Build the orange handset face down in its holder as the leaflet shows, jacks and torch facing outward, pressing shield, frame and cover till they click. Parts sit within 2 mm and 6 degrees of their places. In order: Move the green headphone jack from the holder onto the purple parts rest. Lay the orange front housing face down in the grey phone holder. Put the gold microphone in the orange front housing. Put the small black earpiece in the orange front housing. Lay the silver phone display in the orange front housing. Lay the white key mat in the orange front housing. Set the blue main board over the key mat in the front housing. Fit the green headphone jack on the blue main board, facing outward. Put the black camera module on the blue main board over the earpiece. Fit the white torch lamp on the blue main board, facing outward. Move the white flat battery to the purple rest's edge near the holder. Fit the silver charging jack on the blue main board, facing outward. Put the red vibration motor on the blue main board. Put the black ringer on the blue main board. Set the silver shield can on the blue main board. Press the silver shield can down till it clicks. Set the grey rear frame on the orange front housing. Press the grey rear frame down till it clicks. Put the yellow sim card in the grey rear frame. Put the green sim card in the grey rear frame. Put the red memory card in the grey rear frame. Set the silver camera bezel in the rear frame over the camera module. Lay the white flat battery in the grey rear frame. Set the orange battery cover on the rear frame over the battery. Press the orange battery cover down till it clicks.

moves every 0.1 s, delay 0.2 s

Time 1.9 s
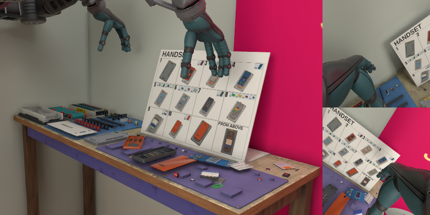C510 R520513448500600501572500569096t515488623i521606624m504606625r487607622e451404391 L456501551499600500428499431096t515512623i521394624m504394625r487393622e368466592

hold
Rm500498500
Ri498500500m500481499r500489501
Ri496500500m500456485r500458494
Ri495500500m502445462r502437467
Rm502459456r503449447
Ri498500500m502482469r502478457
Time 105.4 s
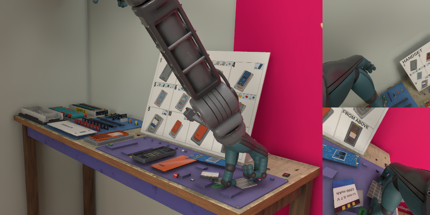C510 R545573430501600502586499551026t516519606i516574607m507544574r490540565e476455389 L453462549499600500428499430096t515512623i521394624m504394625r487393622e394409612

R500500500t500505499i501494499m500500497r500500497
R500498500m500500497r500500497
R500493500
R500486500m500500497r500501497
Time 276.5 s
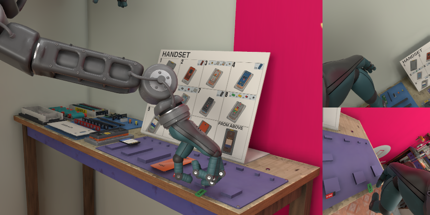C510 R518568414490599489597507476008t518530606i518561608m506543574r490540566e412491415 L453462549499600500428499430096t515512623i521394624m504394625r487393622e394409612

R501502501495525497500i500501500m500500501r500500501e512509510
R501502501495525497500t500501501e515508506
R502502501495522498500e516506502
R502502500496516499500e515503499
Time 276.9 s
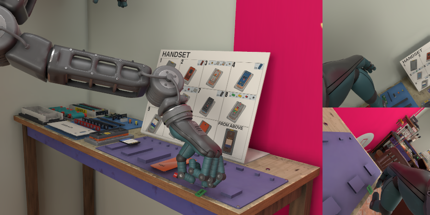C510 R519568414489598486582501442006t518531606i518561607m506543573r490540565e416495420 L453462549499600500428499430096t515512623i521394624m504394625r487393622e394409612

R501501500498509499500
hold
hold
hold
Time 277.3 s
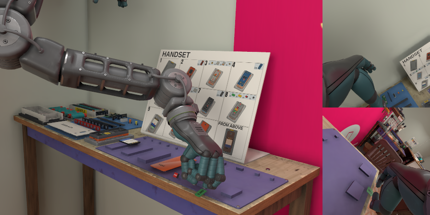C510 R519569414488598485568497427006t517531607i518562607m506543574r490540566e421497421 L453462549499600500428499430096t515512623i521394624m504394625r487393622e394409612

R504505504e508499492
R507510507e515498488
R506510505500499500500e514497489
R502507502e508497492
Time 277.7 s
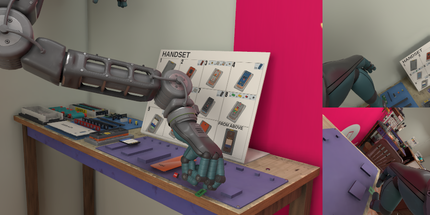C510 R520570416488598485568497427006t517531607i518562607m506543574r490540566e422497420 L453462549499600500428499430096t515512623i521394624m504394625r487393622e394409612

Re504498495
hold
R500501500
hold
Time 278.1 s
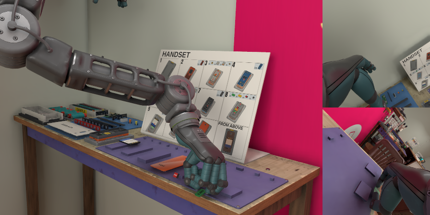C510 R521572417488598485569497428006t517532607i518562607m506543574r490540566e426496416 L453462549499600500428499430096t515512623i521394624m504394625r487393622e394409612

Rt500505500i500496501
hold
Ri500495500
Rt500502500i501495500
Ri500499500
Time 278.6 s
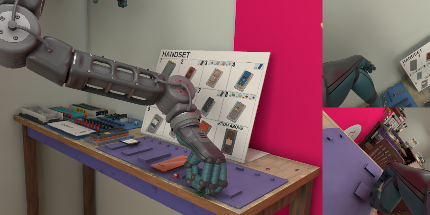C510 R521572416488598485569497428001t517536606i518559608m506543574r490540566e426496416 L453462548499600500428499430096t515512623i521394624m504394625r487393622e394409612

Rt500501500
Rt500498499i500498499
Rt500499499i500496499m500500498r500500498
R499501500m500500497r500500497
Rm500500497
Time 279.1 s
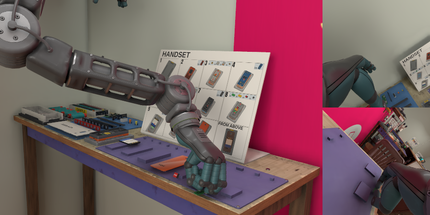C510 R521572416488598485569497428000t517537606i518558608m506543574r490540566e426496416 L453462549499600500428499430096t515512623i521394624m504394625r487393622e394409612

Rt500501500i500498500m500500497r500500497
Rr500501498
Rm500501498r500501498
Rt500501500i500499500
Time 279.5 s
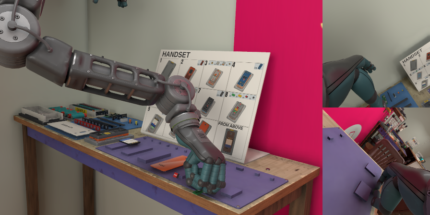C510 R521573416488598485569497428000t517537605i519554607m506543570r490540563e426496416 L453462549499600500428499430096t515512623i521394624m504394625r487393622e394409612

Ri500499500
R500499500e502498496
R500496501t500501500i500499500e503497493
R502493502i500499500e504497494
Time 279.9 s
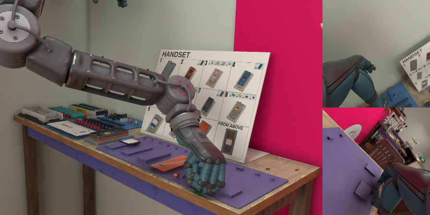C510 R521573416488598485569497428000t517538605i519553607m506544568r490541561e426496416 L453462549499600500428499430096t515512623i521394624m504394625r487393622e394409612

R504492504t500501500i500499500
R508492507t500501500i500498500
R510493509
R507496506t500502500i500498499
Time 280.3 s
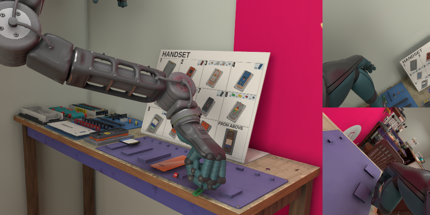C510 R522570417488598485569497428000t517538605i519552607m506544568r490541561e427494414 L453462549499600500428499430096t515512623i521394624m504394625r487393622e394409612

hold
hold
hold
hold
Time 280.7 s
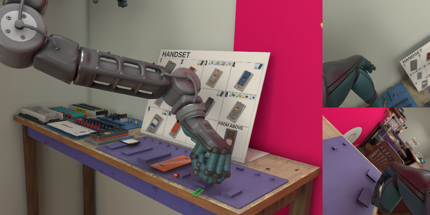C510 R524569420488598485569497428000t517539606i519551607m506544568r490541561e429495415 L453462549499600500428499430096t515512623i521394624m504394625r487393622e394409612

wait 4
R495500497501500500500i500499499
R490500494t500497500i499504500m500500502r500499502
R487501491501500499500t500493500i499509500m500501503r500499505
R488501492501500498500t500492501i499510500m500501504r500499505
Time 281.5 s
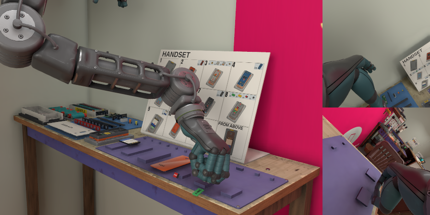C510 R523568419488598486569498428000t517539606i519552607m506544568r490541561e429495415 L453462549499600500428499430096t515512623i521394624m504394625r487393622e394409612

R489501492m500500502e489492491
R489501492501500499500m500500502e492490488
R494500494e495493491
Rm500500501
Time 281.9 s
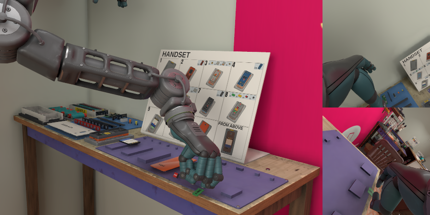C510 R518569415490599487569497428007t517531607i518562607m506545572r490540566e423493413 L453462549499600500428499430096t515512623i521394624m504394625r487393622e394409612

Rm500499501
hold
R500501500499500501500m500499501
R501504503493500504500
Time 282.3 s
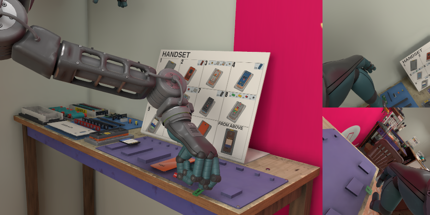C510 R517569414490599487569498428007t517531607i518562607m506544574r490540566e422491410 L453462549499600500428499430096t515512623i521394624m504394625r487393622e394409612

R503507506487500506500
R504508507489500504500
R503508504495500502500
R501507500
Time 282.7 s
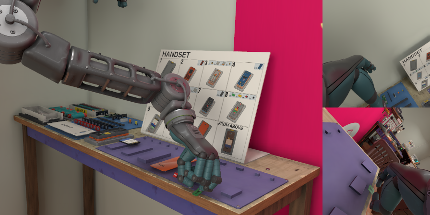C510 R518571416485596476569493428007t517531607i518562607m506543574r490540566e426493413 L453462549499600500428499430096t515512623i521394624m504394625r487393622e394409612

R501505500
hold
R500502500t501500500
hold
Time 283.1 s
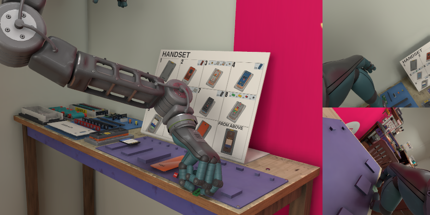C510 R518573416484595474569492428006t516531606i518562607m506543574r490540566e429495415 L453462549499600500428499430096t515512623i521394624m504394625r487393622e394409612

hold
R499501499505500497500t502500500
R499500498508499495500
R499501498506499496500
R500502500t501500501
R500502501501500500500
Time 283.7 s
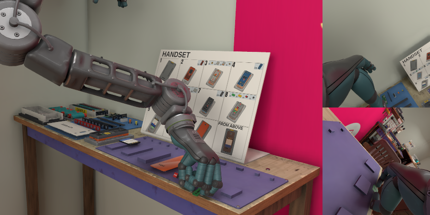C510 R518573416488597481570494428006t518531606i518562607m506543574r490540566e426493413 L453462549499600500428499430096t515512623i521394624m504394625r487393622e394409612

hold
Rt501499501
hold
Rt500504501i500496501
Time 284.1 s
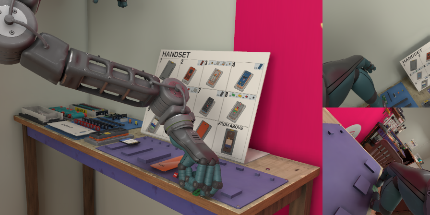C510 R518573416489598482570495428006t517532606i518562607m506543574r490540566e425493413 L453462549499600500428499430096t515512623i521394624m504394625r487393622e394409612

hold
Ri500496500
Rt501503500i501495500
Rt501500499i501498499m500500499r500500499
Rm500500497r500500497
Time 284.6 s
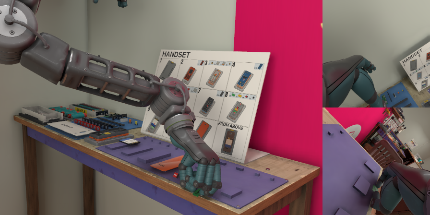C510 R519573416489598482570495428002t517534607i518559608m506543574r490540566e425493413 L453462549499600500428499430096t515512623i521394624m504394625r487393622e394409612

hold
Rt500502499i500497499m500500497r500500497
Rm500500497r500501498
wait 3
R498499501
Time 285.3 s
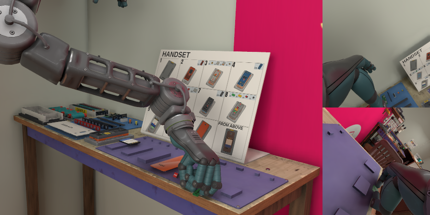C510 R519573416489598482570495428002t517534606i518559607m507543569r490541561e425493413 L453462548499600500428499430096t515512623i521394624m504394625r487393622e394409612

R499496501
R502493503
R507491506
R511492510m500501499r500500499e510502501
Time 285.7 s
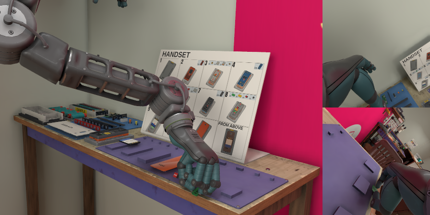C510 R518572416488598482570495428001t517534606i519558607m507543569r490541561e425493413 L453462549499600500428499430096t515512623i521394624m504394625r487393622e394409612

R512493511i500499500
R508496507t500503501i500496501m500500506r500499505
Rt500504501
Ri500496501
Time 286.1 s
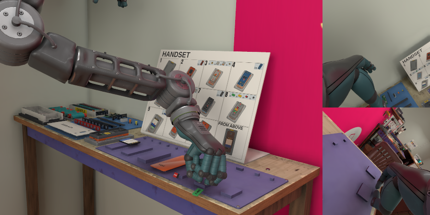C510 R522569420489598482570495428000t517536605i519556607m507544568r490541561e428494414 L453462549499600500429499430096t515512623i521394624m504394625r487393622e394409612

Rt500503501i500497500
Rt500504500
R500500500t500499500
Rt501502498i501496498m500500498r500500498
Rm500500497r500500497
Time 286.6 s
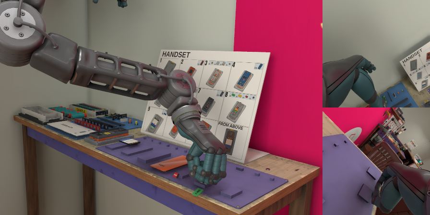C510 R522569420489598482570495428000t517540607i519552609m507543574r490540566e429494414 L453462549499600500428499430096t515512623i521394624m504394625r487393622e394409612

Rm500500497r500500497
Rt500502499m500500497r500500497
Rm500500497r500501498
Rr500501498
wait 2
R496500497t500501499i500499499
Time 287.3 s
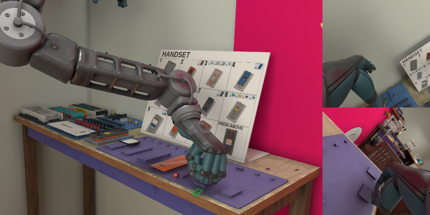C510 R522569420489598482570495428000t518540606i519551608m507543569r490541561e429494414 L453462549499600500428499430096t515512623i521394624m504394625r487393622e394409612

R493500493501500500500t500497500i499504500m500500502r500499502
R490501491502500500500t500493502i499510500r500499504
R491501491t500493501i499510500r500499505
R491501492501499500500t500495500i499507500m499500502
R492500492501499500500m499500504
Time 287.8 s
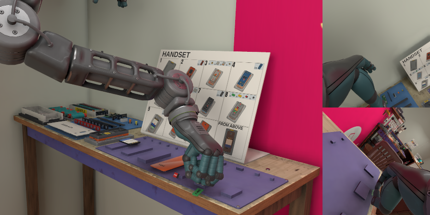C510 R520569418488598483570496428000t518537606i519555608m507543570r490540563e426493413 L453462549499600500428499430096t515512623i521394624m504394625r487393622e394409612

R494500494501500500500m500500502
Rm500500502
hold
hold
